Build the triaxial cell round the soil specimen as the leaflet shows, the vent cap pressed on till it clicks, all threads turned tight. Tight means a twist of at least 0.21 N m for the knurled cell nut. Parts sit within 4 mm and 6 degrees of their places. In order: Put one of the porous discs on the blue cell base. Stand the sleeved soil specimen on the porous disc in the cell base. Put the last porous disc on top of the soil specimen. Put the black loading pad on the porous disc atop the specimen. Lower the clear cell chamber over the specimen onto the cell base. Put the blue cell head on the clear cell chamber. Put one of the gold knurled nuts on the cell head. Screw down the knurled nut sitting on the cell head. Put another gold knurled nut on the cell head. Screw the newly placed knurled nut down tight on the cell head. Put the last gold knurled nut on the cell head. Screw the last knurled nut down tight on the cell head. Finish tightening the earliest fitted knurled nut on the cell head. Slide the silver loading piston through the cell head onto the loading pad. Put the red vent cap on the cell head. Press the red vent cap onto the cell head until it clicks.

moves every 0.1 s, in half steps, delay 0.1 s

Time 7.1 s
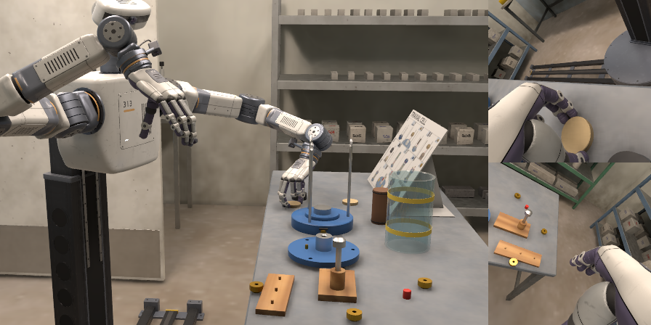C514 R462564553500600500589500455096t515488623i521606624m504606625r487607622l472604602e368554553 L538647713503600496576500565046t515486625i524426626m507425625r490460566l479461560e503583785

Lt501483497i499505499m500508498r500500497l501500497
Li499507499
L503486500r500500497l501499497
L504456498500498500500i499508499m499508498r500500497
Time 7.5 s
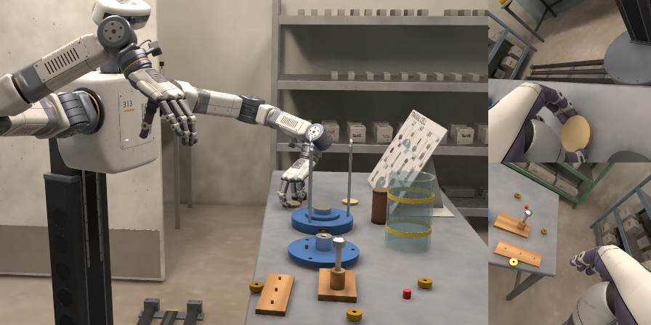C514 R462564553500600500589500455096t515488623i521606624m504606625r487607622l472604602e368554553 L538647713503600496576500565042t515483624i524425625m507426625r490460564l479461557e503583785

L523434488498492499500l500500498e509476495
L551430469500484500500r500500497l500500498
L576444453500476500500
L589460443500468500500r500499497l500499498
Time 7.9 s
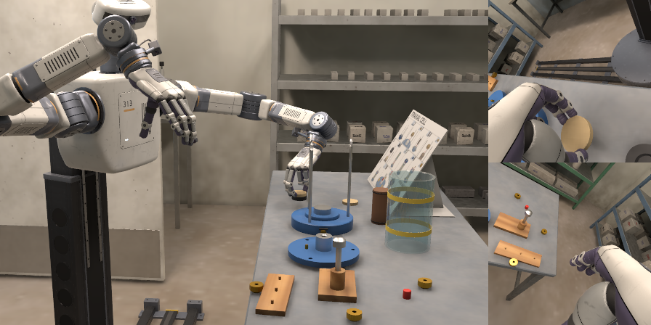C514 R462564553500600500589500455096t515488623i521606624m504606625r487607622l472604602e368554553 L544636710503600496571500570042t515483624i524425625m506426625r490460560l479460554e505580784

L596472441500464500500
L599476441500464500500e540494422
L589482446500470500500r500499498l500499498e538488420
L573486454501476498500e530488431
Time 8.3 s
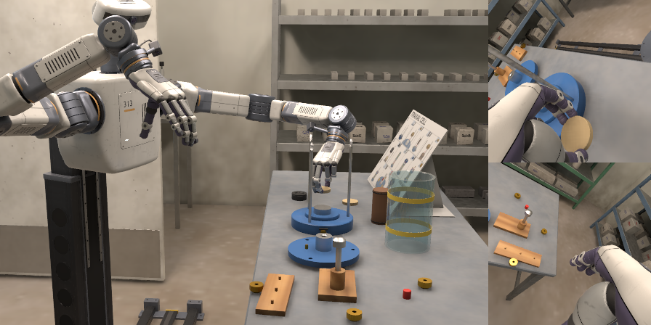C514 R463564553500600500589500455096t515488623i521606624m504606625r487607622l472604602e368554553 L562630699503600497554501584042t515483624i524425625m506426625r490459558l478459552e512580771

L549492468500484497500
L524496486t500486498r499499499
hold
hold
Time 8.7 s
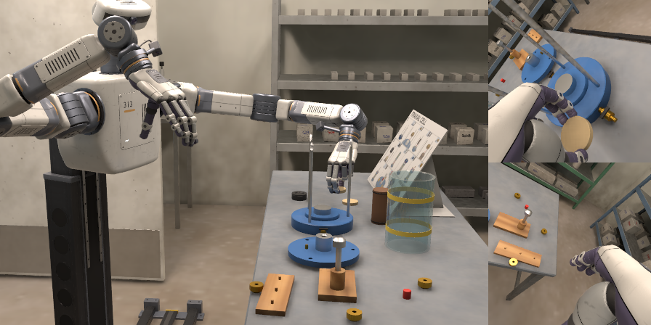C514 R463564553500600500589500455096t515488623i521606624m504606625r487607622l472604602e368554553 L570629694504600497546501589042t515483624i524426625m506426625r490458556l478458551e517579761

hold
L489502473
L474502446
L460502422
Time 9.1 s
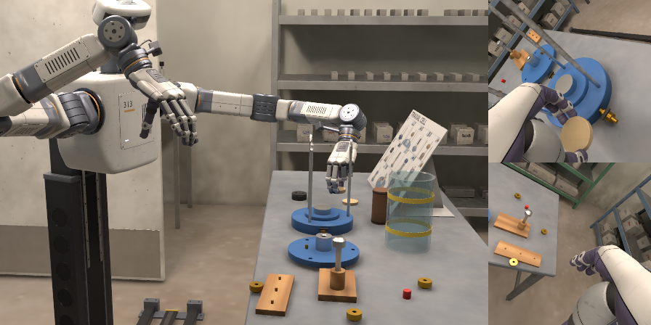C514 R463564553500600500589500455096t515488623i521606624m504606625r487607622l472604602e368554553 L570629693505600497546501589042t515483624i524426625m506427625r490458556l478458551e516579761

L455502415
L452502410
L455504412e509504463
L462506429e508500468
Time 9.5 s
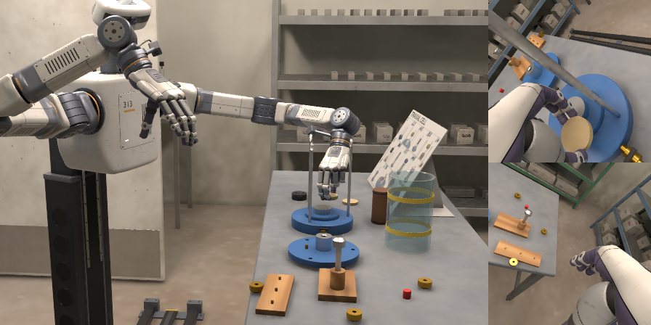C514 R463564553500600500589500455096t515488623i521606624m504606625r487607622l472604602e368554553 L561630676505600497546500589042t515483624i524426625m506427625r490458556l478458551e518581756

L471510446
L485514470
L493520487t500489499i499505500m500505499r500499500
L500516497t500496500i500502500m500502500
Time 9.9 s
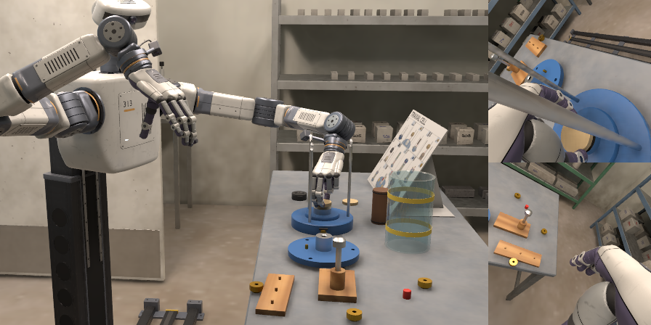C514 R463564553500600500589500455096t515488623i521606624m504606625r487607622l472604602e368554553 L556632666505600497546500589042t515483624i524426625m506427625r490458556l478458551e518581751

L500510500t500501500i500499500m500499500r500501500
Lt500503500i500497500m500497500r500501500
Lt500505500i500495500m500495500
Lt500510500i500489500m500488500r500501504l500502504
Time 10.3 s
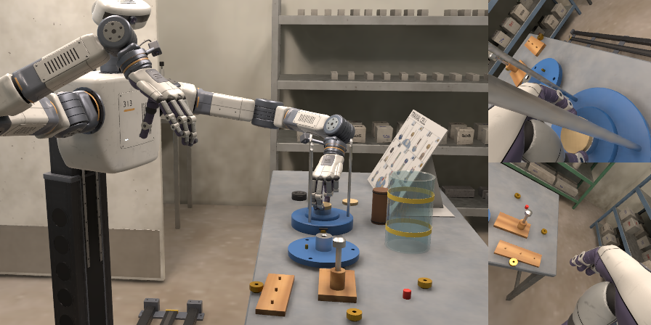C514 R462564553500600500589500455096t515488623i521606624m504606625r487607622l472604602e368554553 L556633666505600497546501589047t515486624i524424626m506424625r490458556l478458551e518582751

Lt500507500i500491500m500490500r500501503l500501503
Lt500503500m500494500r500501507l501502506
Li500499500l501501504
L502486507l500500503
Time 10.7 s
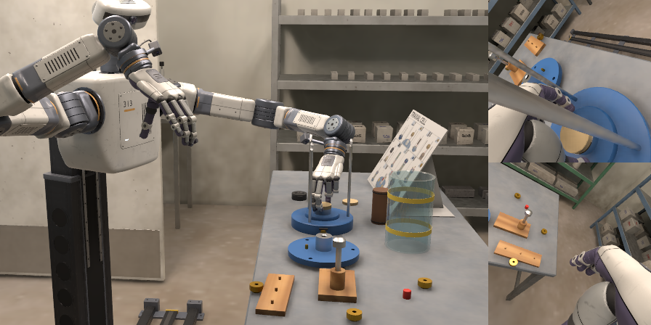C514 R463564553500600500589500455096t515488623i521606624m504606625r487607622l472604602e368554553 L556633666505600497546501589064t514493624i524414626m506414625r490459560l478460554e518582751

L509460518r500500502l500500502
L522446543r500500502
L539456575r500500502
L557470595502498501500t501502500i500499500m501499500l501500501e495482532
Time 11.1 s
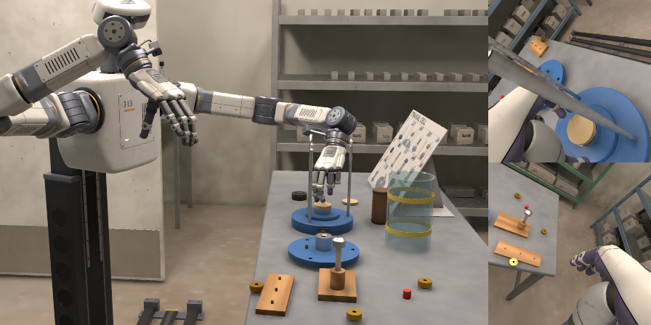C514 R463564553500600500589500455096t515488623i521606624m504606625r487607622l472604602e368554553 L558627671505600497546501589063t514492624i524414626m506414625r490460565l478461558e518580753

L570472592502496501500e499474517
L571466565500488500500t500501500
L565464534500474500500m500499500
L556462504500462500500
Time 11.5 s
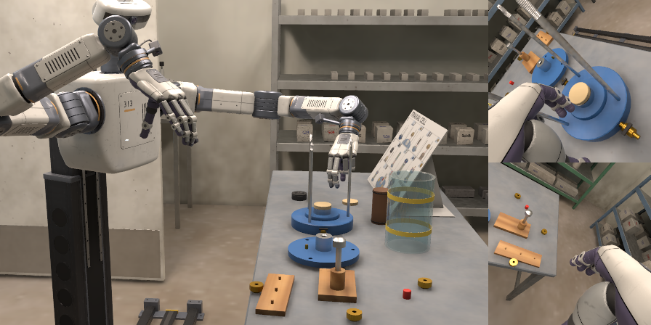C514 R463564553500600500589500455096t515488623i521606624m504606625r487607622l472604602e368554553 L571621686505600497542501591065t515494624i524413626m507413625r490460566l479461559e518576757

L557458484501456498500i500499500
L557456474501456498500
L555458470500456500500
L552462470500456500500
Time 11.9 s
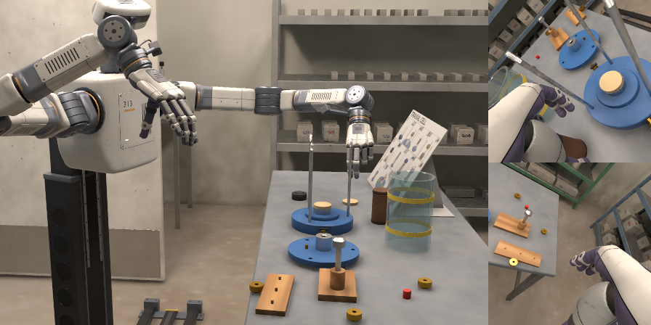C514 R463564553500600500589500455096t515488623i521606624m504606625r487607622l472604602e368554553 L581613684505600499515500599066t515494624i524413626m507413625r490460566l479461559e519572753

L548468472500456500500
L544472477501456498500
L542478480501454498500
L540486479501456498500
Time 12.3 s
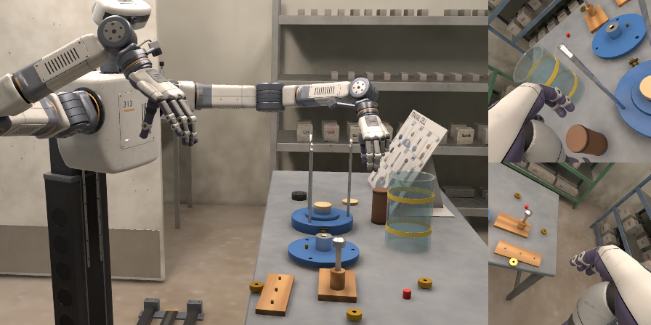C514 R463564553500600500589500455096t515488623i521606624m504606625r487607622l472604602e368554553 L590607679505600501486500599066t515494624i524413626m507413625r490460566l479461559e520568747

Re500502500 L547494474500456500500e503482464
L543514475500462500500
L528534484498474499500
L509542495501486498500
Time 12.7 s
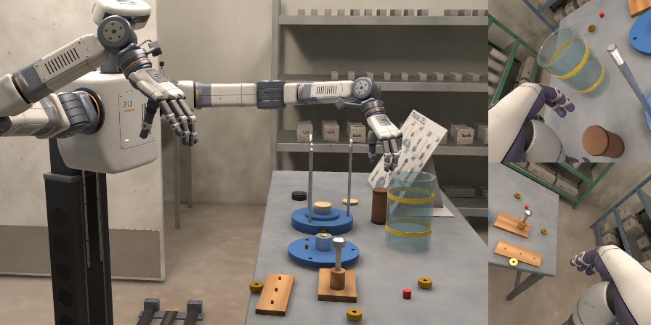C514 R463564553500600500589500455096t515488623i521606624m504606625r487607622l472604602e368554553 L598607674504600502461500592066t515494624i524413626m507413625r490460566l479461559e521566741

L502528501
hold
L500500500498500499500
hold
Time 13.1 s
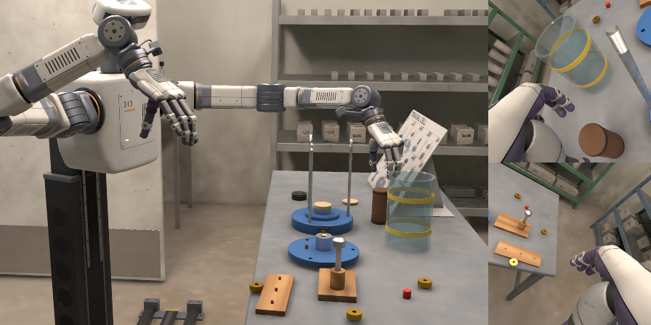C514 R463564553500600500589500455096t515488623i521606624m504606625r487607622l472604602e368554553 L599612674505600503457500590066t515494624i524413626m507413625r490460566l479461559e521568741

hold
L500526503
L500548503
L500564503502500501500
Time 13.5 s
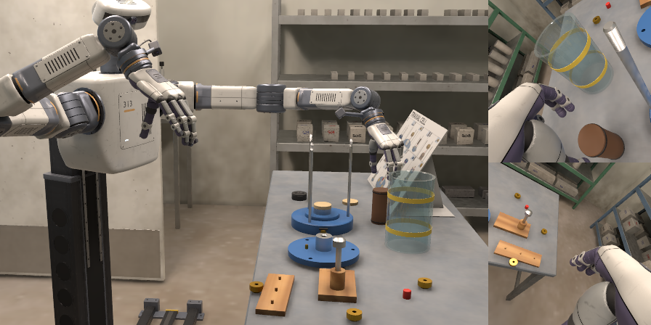C514 R463564553500600500589500455096t515488623i521606624m504606625r487607622l472604602e368554553 L599614674505600502457500590066t515494624i524413626m507413625r490460566l479461559e521568741

L502560501t500495500i500504500m500505500
L500556500
L500548500m500505500
L500530500t500496500i500504500m500505500
